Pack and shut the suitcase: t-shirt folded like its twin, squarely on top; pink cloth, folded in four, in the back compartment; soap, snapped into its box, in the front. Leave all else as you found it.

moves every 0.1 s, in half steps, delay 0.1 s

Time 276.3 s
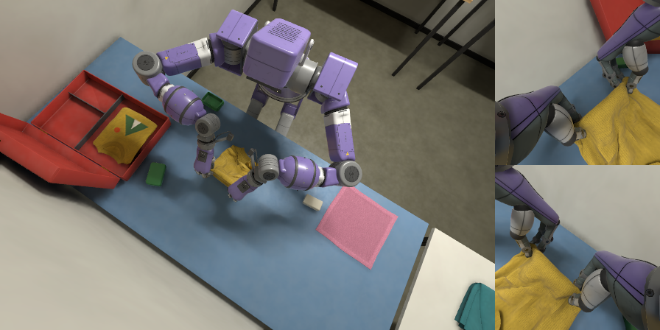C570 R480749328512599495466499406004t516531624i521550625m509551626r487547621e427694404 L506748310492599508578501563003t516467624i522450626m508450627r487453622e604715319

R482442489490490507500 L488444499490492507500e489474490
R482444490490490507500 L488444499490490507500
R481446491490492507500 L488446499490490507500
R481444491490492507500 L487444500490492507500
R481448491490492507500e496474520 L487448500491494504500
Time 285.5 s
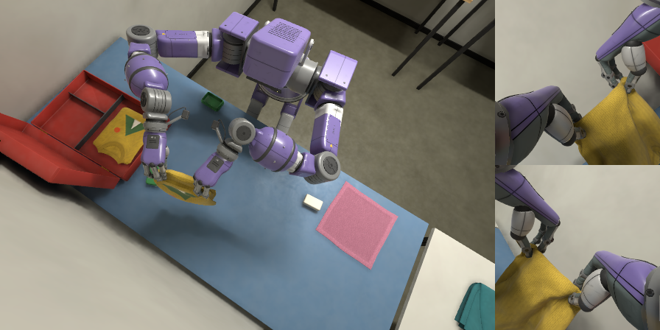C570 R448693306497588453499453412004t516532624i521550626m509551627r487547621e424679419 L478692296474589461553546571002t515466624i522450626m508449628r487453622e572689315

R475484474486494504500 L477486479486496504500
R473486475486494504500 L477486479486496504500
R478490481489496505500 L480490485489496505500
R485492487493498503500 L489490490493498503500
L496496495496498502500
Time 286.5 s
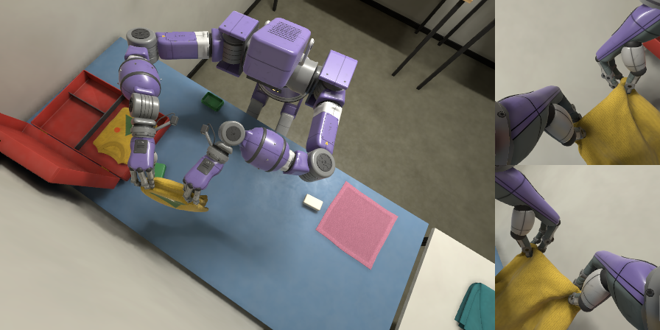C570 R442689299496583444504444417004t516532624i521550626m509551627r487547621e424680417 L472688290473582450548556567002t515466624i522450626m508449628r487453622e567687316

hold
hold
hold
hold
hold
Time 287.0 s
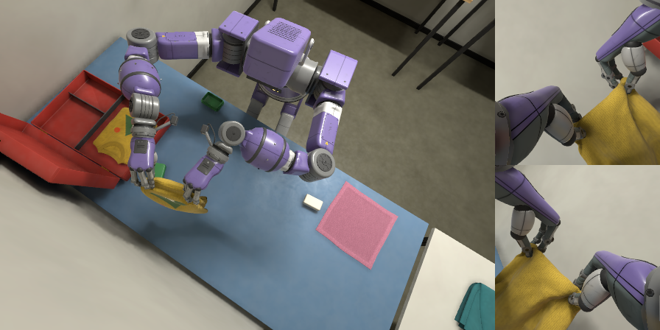C570 R442689299496583444504444417004t516532624i521550626m509551627r487547621e424680417 L472688290473582450548556567002t515466624i522450626m508449628r487453622e567687316

hold
hold
B500499500
B500496498
B499491496
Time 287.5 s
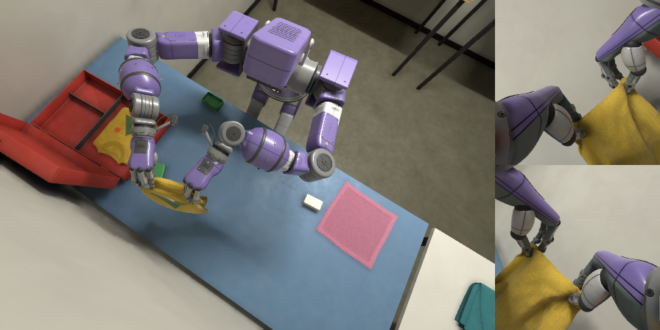C570 R442689299496583444504444417004t516532624i521550626m509551627r487547621e424680417 L472688290473582450548556567002t515466624i522450626m508449628r487453622e567687316

B498486493
B498481491
B497477489
B497474487
B496470485
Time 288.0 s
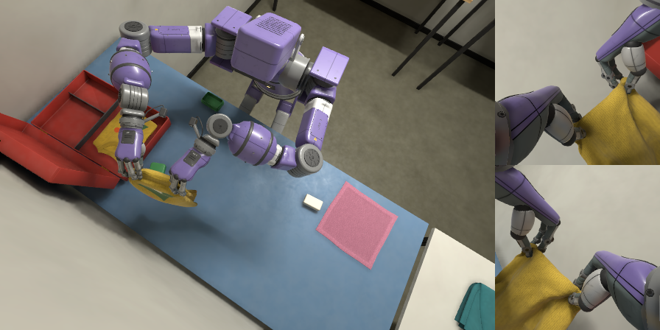C570 R430689307494583444502444417004t516532624i521550626m509551627r487547621e417680424 L460688297471582451550556565002t515466624i522450626m508449628r487453622e558687320

B496467484
B496464483
B496462482
B495461481
B495461480
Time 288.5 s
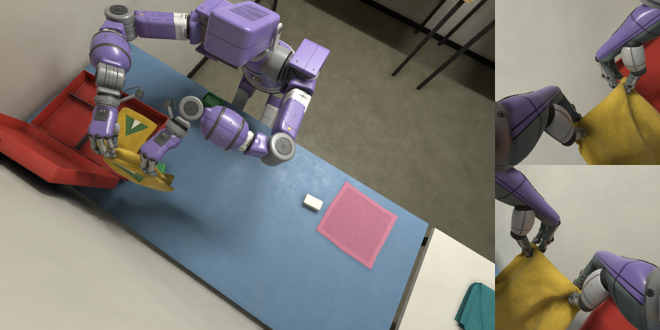C570 R408689324491583444497444417004t516532624i521550626m509551627r487547621e403680441 L437688313468582453554556562002t515466624i522450626m508449628r487453622e537687328

B495461480
B495460480
B495461481
B496463482
R502498499 B496465483
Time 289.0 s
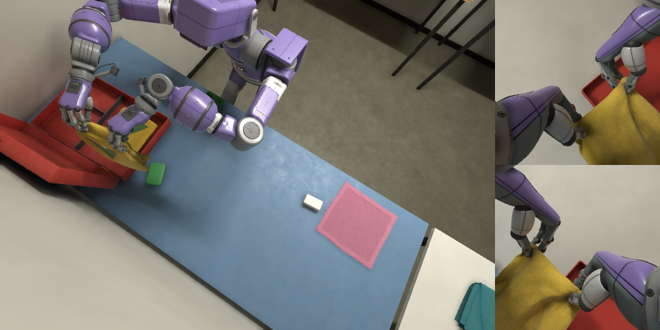C570 R384689346487583445491444418004t516532624i521550626m509551627r487547621e387680462 L412688332465582455559556558002t515466624i522450626m508449628r487453622e513687341

B496467485
B496471486
B497475488
B498479489
B498483492
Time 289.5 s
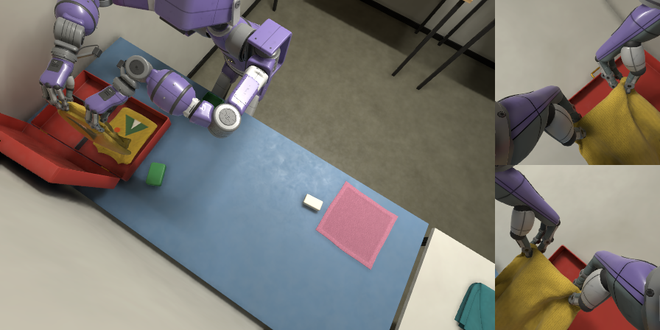C570 R367689362484582446487444418004t516532624i521550626m509551627r487547621e375680480 L394688348463582457561556555002t516466624i522449626m508449628r487453622e495687352

B499487494
B499492496
hold
hold
hold
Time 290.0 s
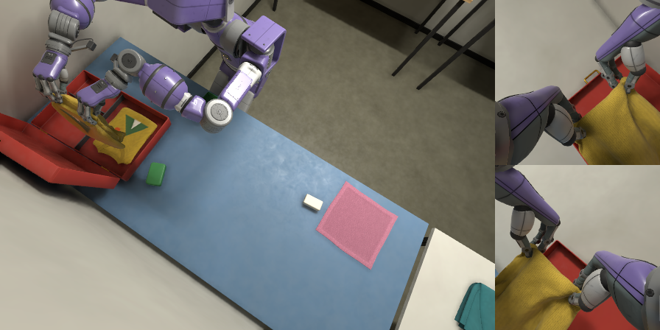C570 R362689368483583446486444419004t516532624i521550626m509551627r487547621e371680486 L389688353462582458562556554002t516466624i522450626m508449628r487453622e488687356

L500500500
hold
hold
hold
hold
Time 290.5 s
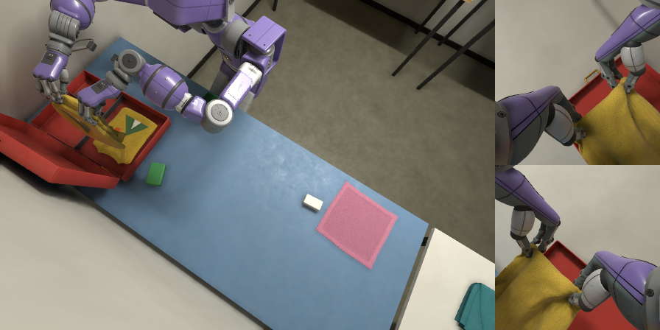C570 R362689368483583446486444418004t516532624i521550626m509551627r487547621e371680486 L389688352462582458562556554002t516466624i522450626m508449628r487453622e488687356

E487492
E464477
E441462
E435458
E450468
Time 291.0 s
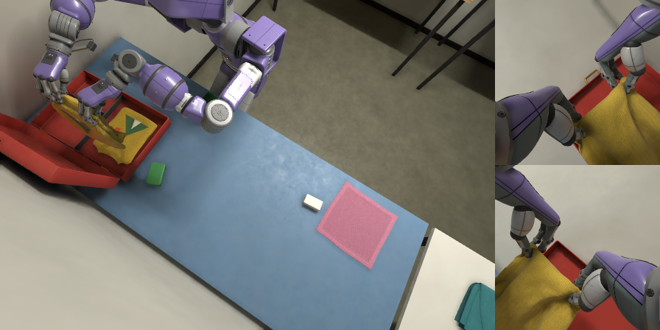C570 R362689367483583446486444418004t516532624i521550626m509551627r487547621e371680486 L389688352462582458562556554002t516466624i522450626m508449628r487453622e488687356

hold
hold
hold
hold
hold
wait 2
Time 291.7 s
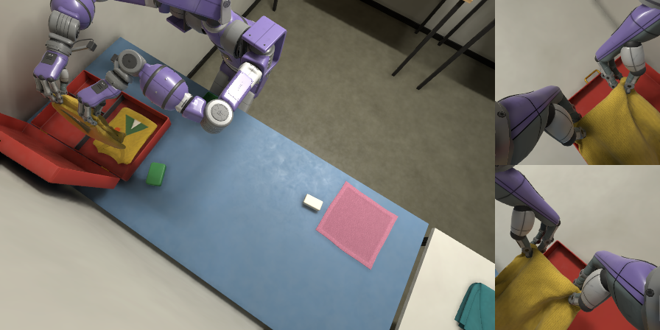C570 R362689368483583446486444418004t516532624i521550626m509551627r487547621e371680486 L389688352462582458562556554002t516466624i522450626m508449628r487453622e488687356

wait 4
R498502496 L498502496
R494504491 L494504491
R491506486 L491506486
R487508483 L490508483
R486512482497500500500 L487512480499500502500
R484514478 L485514476
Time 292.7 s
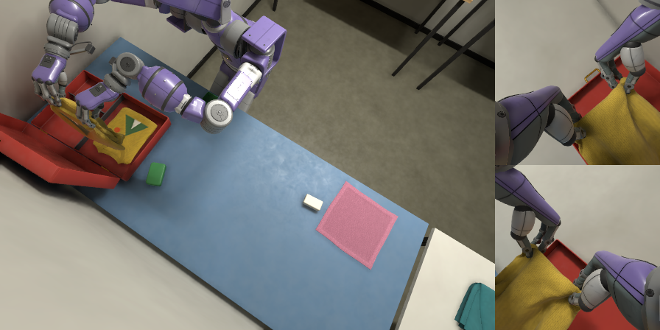C570 R360690365483583446486444418004t516532624i521550626m509551627r487547621e371680484 L387689350462582458562556554002t516466624i522450626m508449628r487453622e488688356

R483518475 L483518475497500500500
R480520473499500502500 L483520473
R482524474496500502500 L482524474497500500500
R482526477 L483526475
R484528478 L484530478498500503500
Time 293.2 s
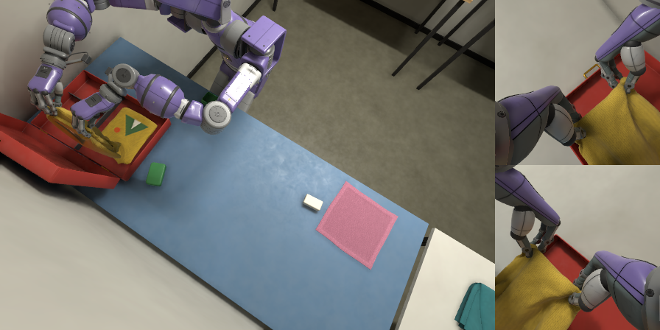C570 R356695359483582445486442419004t516532624i521550626m509551627r487547621e371683478 L383694343462582456562557554002t516466624i522450626m508449628r487453622e487691356

R485530479499500502500 L487528480
R487532483 L489532482497502500500e503512500
R489536484496500502500 L490534483497502500500e503512500
R490538487 L492538484e503516500
R491540488 L492542487499500502500
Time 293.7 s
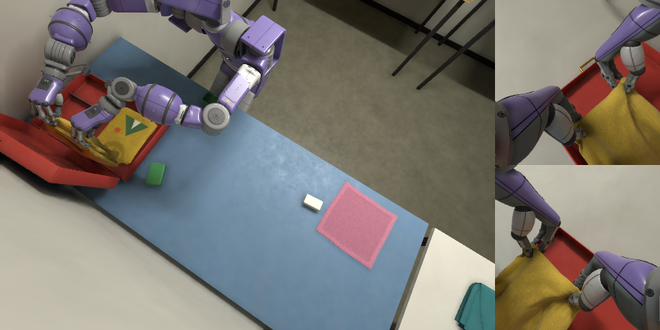C570 R353703353482580443487441420004t516532624i521550626m509551627r487547621e371686474 L380702338461580455562559552002t516466624i522450626m508449628r487453622e486695357

R493540490 L494542491
R496542492499500502500 L496542495
R498542499e500520500 L500544497
R501544506e500520507 L502544504
R504544511 L506542509
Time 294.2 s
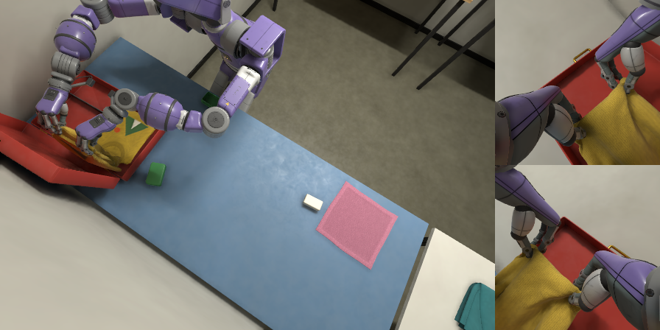C570 R351713351481580442488440421004t516532624i521550626m509551627r487547621e371692472 L378713336460580455561560552002t516466624i522450626m508449628r487453622e487701357

R508538513 L509536514
R511528518 L511530518
R512520524 L513520522499500502500
R516512532 L517514530e510508497
R521510535 L521510535
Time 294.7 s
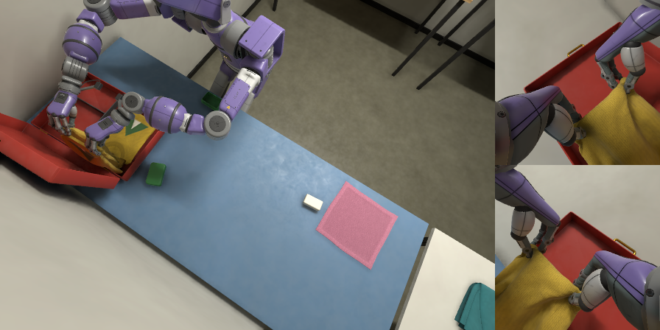C570 R353722355481580442487440421004t516532624i521550626m509551627r487547621e371698476 L380722340460579454561560551002t516466624i522450626m508449628r487453622e489707358

R523510539 L523508539
R521512538 L523510539501500498500
R520510537501500498500 L521510535
R519512534502500497500 L519510531502500497500
R516510529504500498500 L517510527505500496500
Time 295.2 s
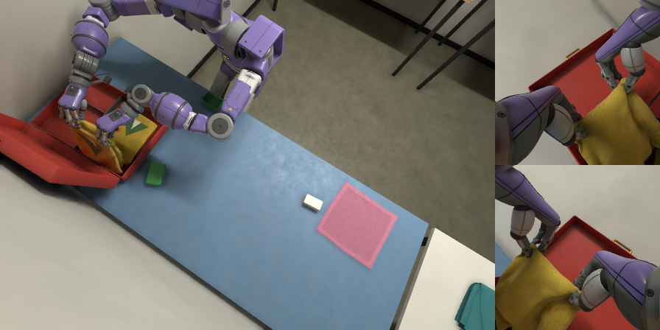C570 R359725365481580443487440421004t516532624i521550626m509551627r487547621e372701486 L386724350460579454561560551002t516466624i522450626m508449628r487453622e491710357

R514512525504500498500 L515512524e501500498
R510508520504500498500 L513510520504500498500
R510508517504500498500 L510508517
R508506513 L506506515504500498500
R506506509501500498500 L506506509
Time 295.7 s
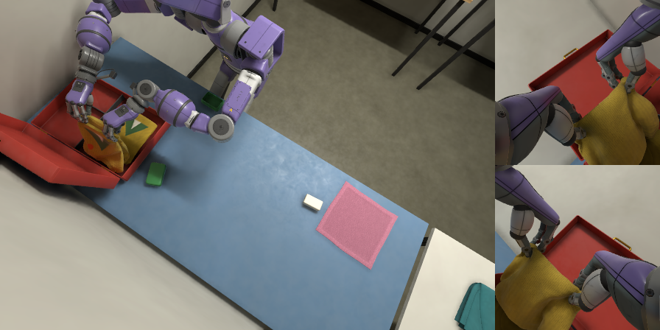C570 R362727371483582445486443419004t516532624i521550626m509551627r487547621e372701492 L389727355461582457562557553002t516466624i522450626m508449628r487453622e492711357

L504502505
R500500503
hold
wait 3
R504502505 L504502505
R506504512503500500500 L506504512501500498500
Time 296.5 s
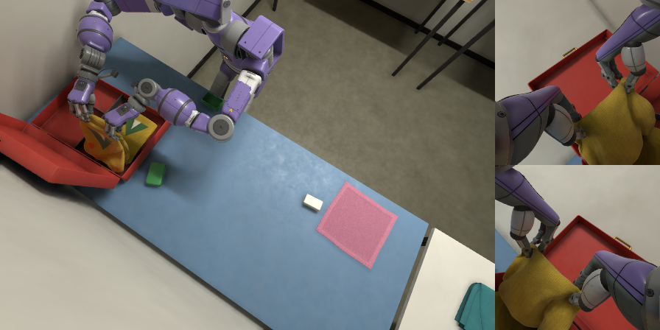C570 R363728372483582446485444419004t516532624i521550626m509551627r487547621e372701493 L390727357462582458562556554002t516466624i522450626m508449628r487453622e492711357

R510506520 L511506518
R514508525504500498500 L514508525502500497500
R517514530 L517514530504498498500
R518516533504498498500 L519516534505498496500
R519520534505498496500 L519520534505500496500e500508503
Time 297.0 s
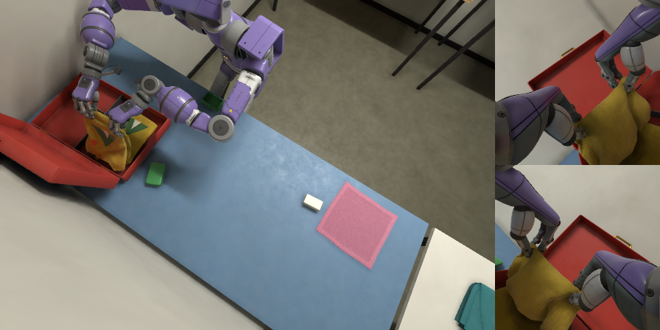C570 R366730377484584448485446417004t516532624i521550626m509551627r487547621e373701497 L393729362463584459563554555002t516466624i522450626m508449628r487453622e492713358

R519520534505500496500 L519520534505500496500
R518524533507500498500 L519522531505500496500
R519526531507500498500 L519524531505500496500
R517526530505500496500 L519528529505500496500
R516528529505500496500 L516528529505500496500
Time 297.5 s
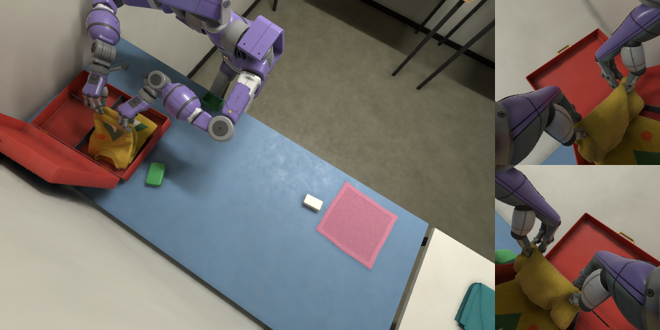C570 R371736386486587452484450415004t516532624i521550626m509551627r487547621e374701504 L398735371466586463564550558002t516466624i522450626m508449628r487453622e492716359

R516530529506500495500 L516530529508500496500
R515530526508500496500 L514530528508500496500
R514532528508500496500 L515530526508500496500e501512506
R514532525508500496500 L514530525506500495500
R511530523508500496500 L512528521506500495500
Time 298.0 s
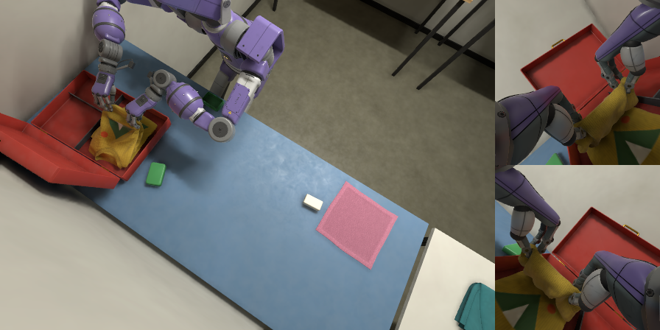C570 R375743393489590457482456412004t516532624i521550626m509551627r487547621e376701509 L402743378469590469566544561002t516467624i522450626m508449627r487453622e492721361

R509526519507500498500 L510528520508500496500
R506520515505498496500 L508522513
R506514509 L506516509504500498500
R504508505501500498500
L502502501
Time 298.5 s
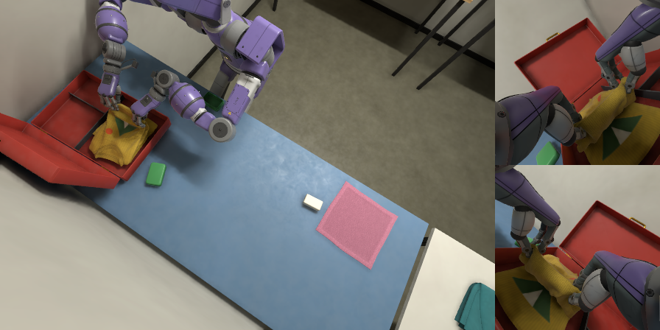C570 R377749398492592462481461410004t516531624i521550626m509551627r487547621e377701512 L404749383471592473567539563002t516467624i522450626m508449627r487453622e493725363

hold
hold
hold
hold
R499500502
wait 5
R501504506503500500500 L502506504501500498500
R504512508504500498500 L506512509
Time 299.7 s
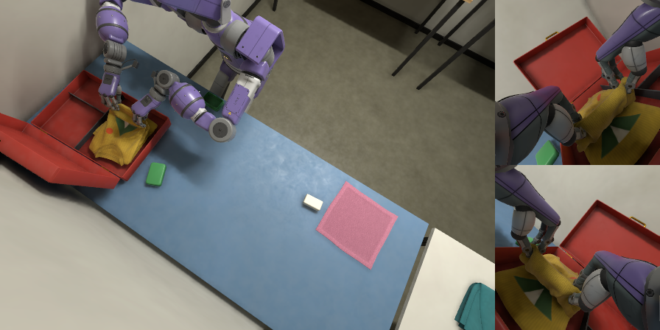C570 R378750398492592462481461410004t516531624i521550626m509551627r487547621e377701512 L405749383472592473567539563002t516467624i522450626m508449627r487453622e493725363

R506520512505500496500 L508520513504502498500
R506524515506500495500 L509524514507502498500
R506526515508500496500 L508528513508500496500
R506528515508500496500e498494499 L508528513509500494500e502508504
R505530514511500496500 L506528512510500493500e503506502
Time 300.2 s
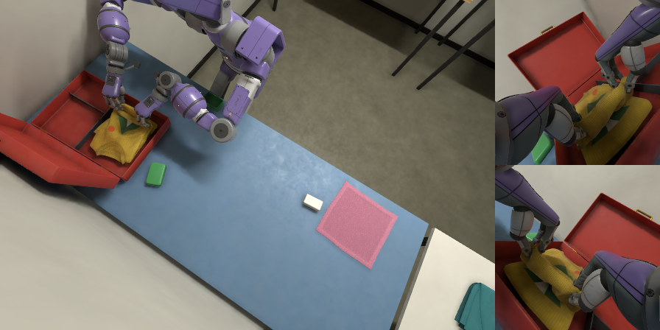C570 R379755402495594467480467408004t516531624i521550626m509551627r487547621e377701513 L406755386474594478568534565002t516467624i522450626m508449627r487453622e494728364

R503528512512500494500 L506528512512500494500e505508504
R504524508512500494500 L504524511511500496500
R502518507508500496500 L502520507508500496500
R502510504 Li497521490
hold
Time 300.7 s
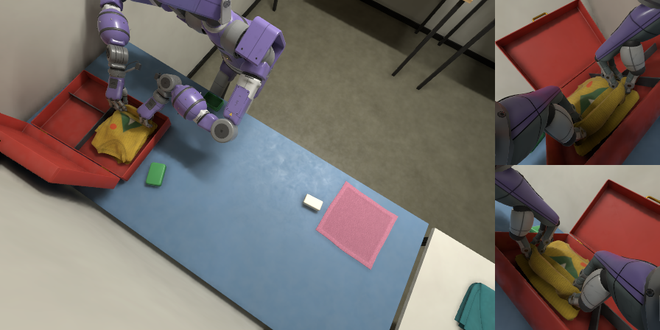C570 R380761404499597475478475406004t516531625i521550626m509551626r487547621e377700511 L408761389478597486570525567002t516467624i521450626m508449627r487453622e494730365

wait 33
Rt502529489i498484493m496491495r500503501 L500500500501500498500t503472489i498516493m497510494r500497500
R500500500501500498500t501513495i500500498m496502497r499512501 Lt501488495i499500498m497499497r500492500
R500498500t500497499i500515501m497515499r499521501 L501498498t500505500i500485501m498484499r500481501
Rt500491500i499519500m499521501r500517500 L501498498t500511500i501481500m499482499r500480500
R500496500t499488501i499520499m499517500r501509499 L501496498t500514501i501480499m499484498
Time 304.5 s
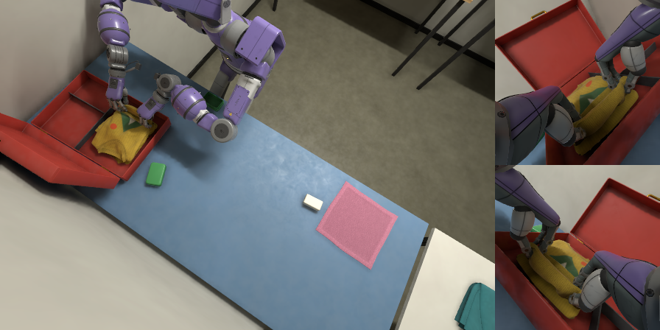C570 R381761405500597475478476405008t516532624i522555626m505556625r487558622e377700511 L408761389479597486570525567007t515466623i521445626m505444626r487445622e494730365

Ri499512499r501507499 L500496500i500488499m499490499r500491499
R500496500t500497500i500504499m500502499 L500496500t500503500i500496500m500496500r500496500
R500496500i500499500 L499496502i500501500m500499501r500498500
Rt500501500m500499500 L499494502
R501496498 Lt500499500
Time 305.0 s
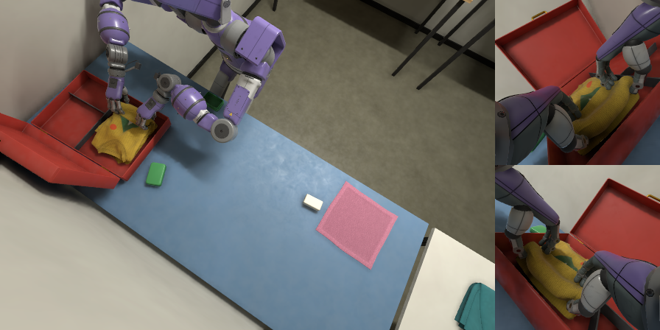C570 R381761405500597475478476405036t515521624i521573625m504572625r487571621e377700511 L408760389479597486570524567036t515479624i521427625m504428625r487428622e494730365

L500498500501502498500
hold
L501500498500500500500
L500500500
hold
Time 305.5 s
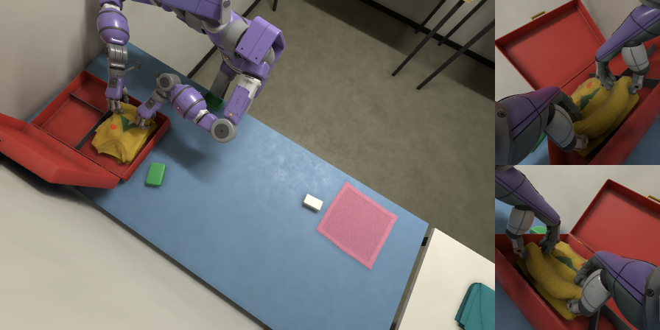C570 R381760405500597475478476405035t515522625i521572625m504571625r487572621e377700511 L408760389479597487570524567035t515478624i521428625m504428625r487428622e494729365

hold
hold
hold
L499500502
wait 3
R498494499501500498500t500494500i500505500m500506500r500506500 L500494500503500500500t500506500i500494500m500494500r500494500
R498486499505500496500t500489500i500511500m500512500r500512500 L501486498505500496500t500512500i500489500m500489500r500488500
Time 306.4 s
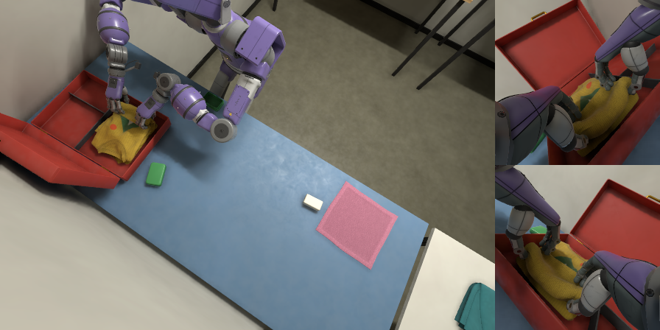C570 R381760405500597475478476405035t515522625i521572625m504571625r487572621e377700511 L408760389479597487570524567035t515478624i521428625m504428625r487428622e494730365

R498476499508500496500t500484500i500516500m500516500r500515500 L500478497508500496500t500516500i500484500m500484500r500486500
R498472499512500494500t500482500i500518500m500517500r500517500 L498472496512500494500t500518500i500483500m500483500r500483500
R497474498513500492500t500482500i500516500m500517500r500515500 L498476496513500492500t500518500i500483500m500483500r500484500
R498480496514500491500i500511500r500512500 L498482496514498491500r500487500
R498486496516500492500i500506500r500507500 L498486496516498492500
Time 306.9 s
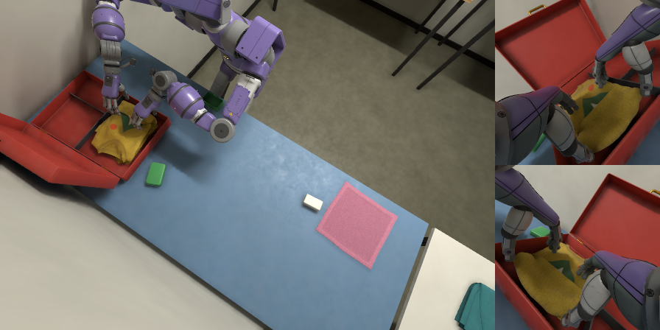C570 R380754405505599484477486404083t515498625i521596626m504596625r487595622e376698510 L408754389484599496571514569083t515502625i521404626m504404626r487405622e493727364

R498490496516502492500 L496488495516498492500e494486495
R496490495516502492500 L498490493516498492500
R496492495516502492500 L498492493516498492500
R496492492516502492500 L498494493514498491500
R496494492516502492500 L496494492514498491500
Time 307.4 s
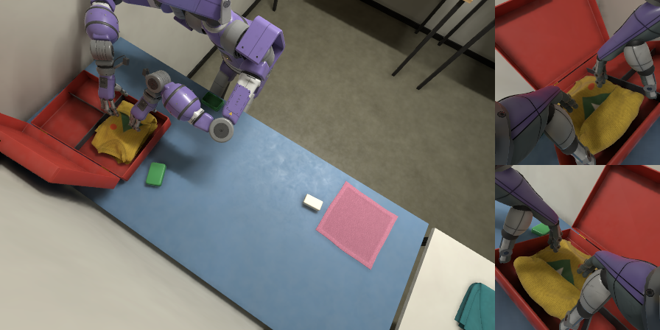C570 R380752404513599498475501403090t515494625i521599626m504599625r487600622e374697504 L407752388492599510570499571090t515506624i521401625m504401626r487400622e492725363

R496494492514502491500 L496496492516498492500
R496496492514504491500 L496498492516498492500
R496496492515504494500 L496498492514498491500
R497498490515502494500 L496498492513500492500
R498500493511502496500 L498500493509500494500
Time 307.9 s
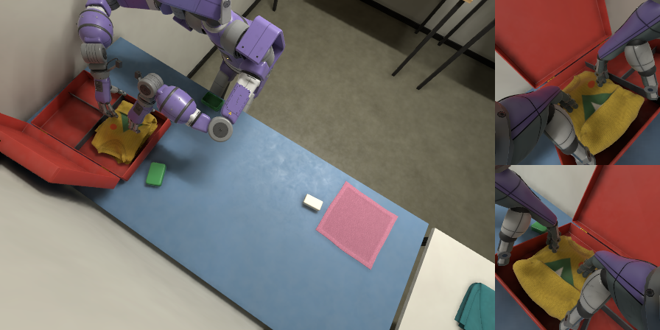C570 R379750402520597511473516405090t515494625i521599626m504599625r487600622e372697496 L407751387500597523568484571090t515506624i521401625m504401626r487400622e490724364

R496500495506502495500 L498500496508498496500
hold
R500500500
hold
hold
R498500493 L498500493
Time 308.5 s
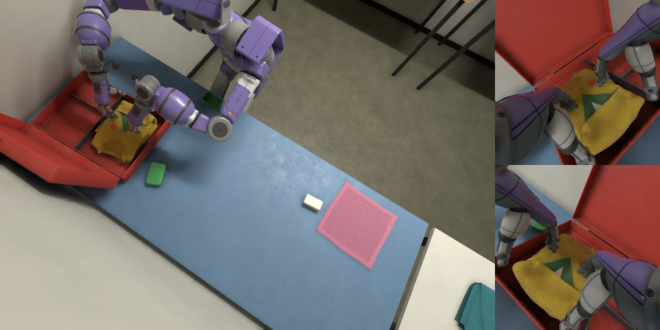C570 R379750402523596514473520406090t515494625i521599626m504599625r487600622e372697493 L406750386502596527567479571090t515506624i521401625m504401626r487400622e489723364

R494500485 L494500485497500500500
R489500474500500503500 L487500473
R487502468499500504500 L485502466497500500500
R485502464498500503500 L483502465496500502500
R483504463496500502500 L483502465
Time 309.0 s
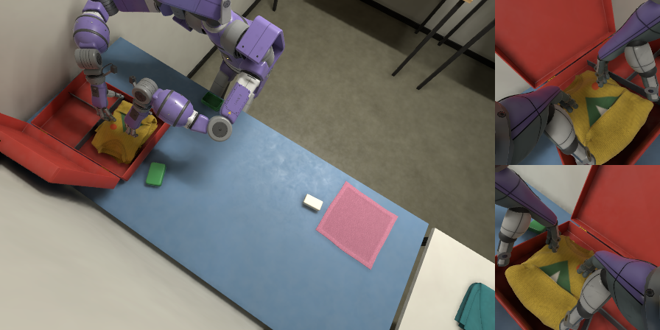C570 R377751397522597514473520406090t515494625i521599626m504599625r487600622e371698488 L404751381502597526568480571090t515506624i521401625m504401626r487400622e489722363

R483506465495500504500 L482506464495500504500
R482510467495500504500 L482510464495500504500
R483516470495500504500 L484518471495500504500e500496497
R485524474e501506478 L485524476496500502500
R494532485e501504488 L491530486
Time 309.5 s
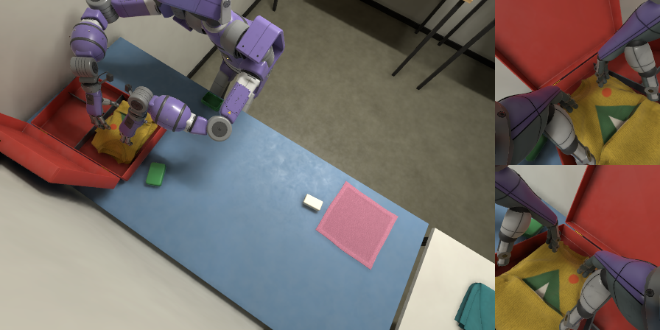C570 R373753388519598511472516405090t515494625i521599626m504599625r487600622e371700481 L400753373499598522568484572090t515506624i521401625m504401626r487400622e489721363

R496534495499500502500e502510497 L496534495499498502500
R500528500e502510501 L500530500
R500522500 L500522500
R500512500 L500514500
hold
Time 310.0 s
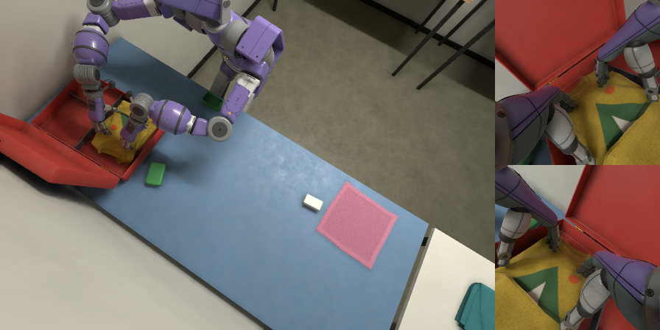C570 R372760386519598510472515405090t515494625i521599626m504599625r487600622e372702479 L398760371498598521568486572090t515506624i521401625m504401626r487400622e489724364

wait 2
Lm500499500r500500499
R498502499 L500500497
R496502495 L496500495
R495500494 L492500491
R495500494 L490500490m500499499
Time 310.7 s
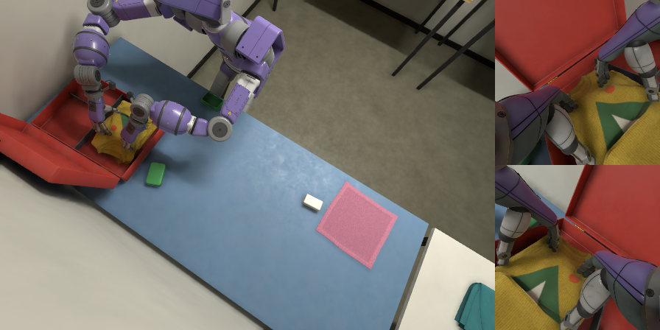C570 R371761386518598510472515405090t515494625i521599626m504599625r487600622e372702479 L398761370498598521568486572090t515506624i521401625m504401626r487400621e489724364

R494500495 L490500490r501500500
R492500494 L492500491
R492500494 L492502491r500500501
R495500494 L490500490
R496500495 L493500492
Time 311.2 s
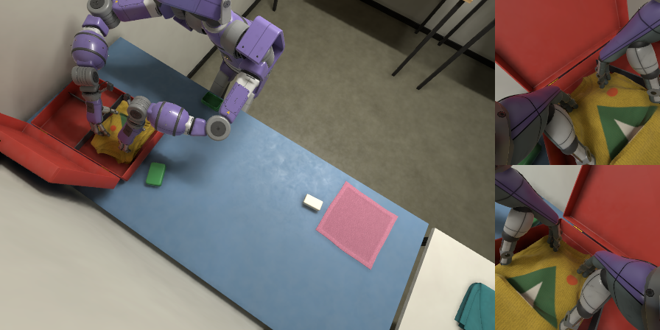C570 R370761384519598510472515405090t515494625i521599626m504599625r487600622e372702477 L396761368498598521568486572091t515506624i521401625m504400625r488401621e488723364

R497500498 Lm500499501
hold
Lr500499499
hold
R500504500 L498504499
R500506500 L498508499
R498508499 L497508498
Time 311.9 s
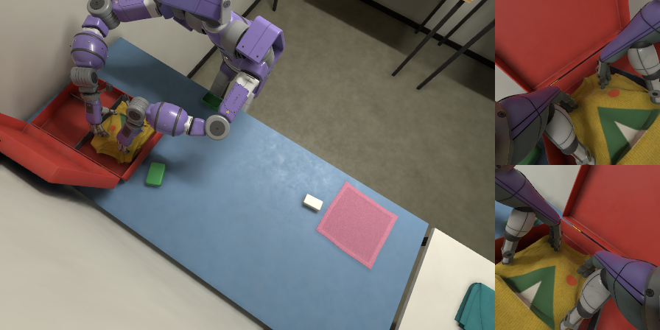C570 R369761384518598510472515405090t515494625i521599626m504599625r487600622e372702476 L395761367498598521568486572091t515506624i521401625m504400626r488400621e487723365

R497506498 L495506494m499500500r500500501
R495506494 L492506491
R495504494m500501500 L490504490
R494502495 L490504490m500497500
R494502495 L491504488m500496500
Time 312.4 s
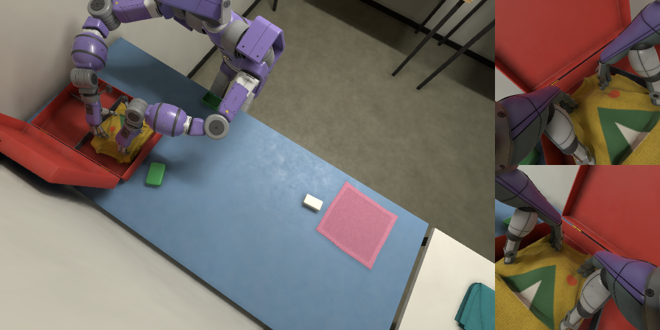C570 R368762383518598510472515405090t515494625i521599626m504598625r487600622e372703475 L394761366498598520568486572089t515506624i521401625m503404625r488401622e486722365

L493504492m500495500
L496504495r499498499
Lm500494499
Rm500502501
Lm500494499
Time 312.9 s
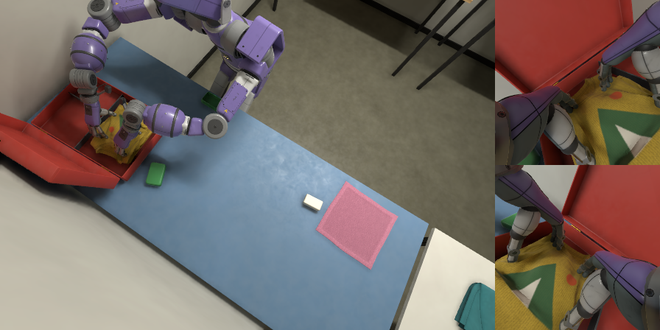C570 R368762382518598510472515405090t515494625i521599626m504599625r487600622e372703475 L392761364498598520568486572090t515506624i521401625m504402625r487400622e485722366

Lm500496500
Rt500501500m500501500r500498500
R500500500t500506501i500497501m500499500r500495500 L500500500m500498501
R500492500t500511502i500494501m500497500 L500494500m500499501
R500482500t500512502i500493501m500496500 L500484500m500500501r500501500
R501468498t500508501m500497500 L500470500
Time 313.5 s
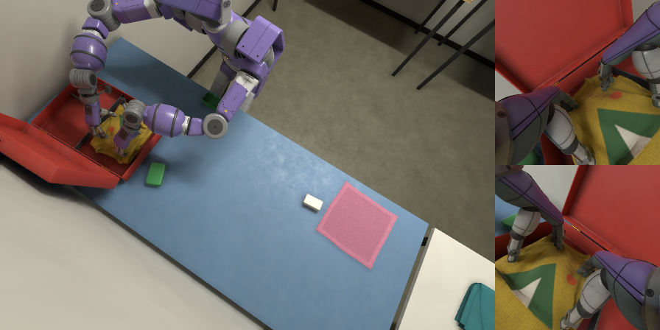C570 R368761382518598510472515405084t515499626i521597626m504599626r488596622e372703475 L392761364498598520568486572092t515506624i521401625m504398625r487399621e485722366

R501458498t500502500i500499500r500499500 L501458498m500502500
R501454498t500488498i500507499m500503500r500505500 L501454498
R502454497 L502454497m500502499
R504466498497502500500 L504466498498502499500
R504484498m500501499 L504482498m500501500
